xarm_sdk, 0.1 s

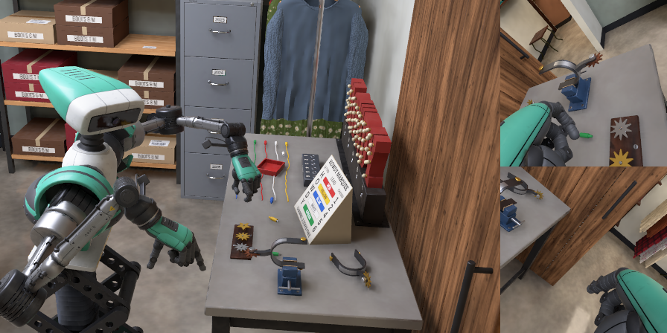R 328 -411 260, 0 3 -100, 100 -1 0, 72, tips 15 -12 123, 15 105 124, 6 44 74, -10 40 66, -21 39 60. L 481 124 150, 1 -3 -100, -45 89 -3, 30, tips 16 -16 107, 16 -78 107, 6 -44 75, -10 -40 66, -22 -39 60. Base. Camera 438 -1522 1033, 4 91 -42, 100 -2 5
right.set_servo_cartesian([327.5, -411.4, 259.9, -179.7, -1.5, 89.4])
right.set_gripper_position(636)
right.move_thumb(15.1, -12.3, 123.0)
right.move_index(15.5, 105.5, 123.8)
right.move_middle(6.1, 43.6, 74.3)
right.move_ring(-9.9, 40.1, 66.2)
right.move_little(-21.0, 38.6, 59.9)
left.set_servo_cartesian([481.1, 124.1, 149.6, -178.3, -0.3, -153.5])
left.set_gripper_position(265)
left.move_thumb(15.9, -15.9, 107.2)
left.move_index(15.9, -77.8, 107.4)
left.move_middle(6.1, -43.7, 74.6)
left.move_ring(-9.6, -40.1, 66.3)
left.move_little(-21.7, -38.7, 60.0)
base.move(0.0, 0.0, 0.0)

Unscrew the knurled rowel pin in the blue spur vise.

right.set_servo_cartesian([332.0, -407.0, 254.8, -179.6, -4.0, 88.1])
right.set_gripper_position(632)
right.move_thumb(14.9, -12.0, 123.1)
right.move_index(15.7, 105.6, 124.2)
right.move_middle(6.1, 43.6, 74.1)
right.move_ring(-10.0, 40.1, 66.2)
right.move_little(-21.1, 38.9, 59.8)
left.set_servo_cartesian([481.2, 124.1, 149.6, -178.3, -0.3, -153.5])
left.set_gripper_position(267)
left.move_thumb(15.9, -15.3, 107.4)
left.move_index(15.4, -78.2, 107.9)
left.move_middle(6.1, -43.0, 74.1)
left.move_ring(-9.7, -40.2, 65.6)
left.move_little(-21.5, -38.8, 60.1)
base.move(0.1, -0.2, 0.0)
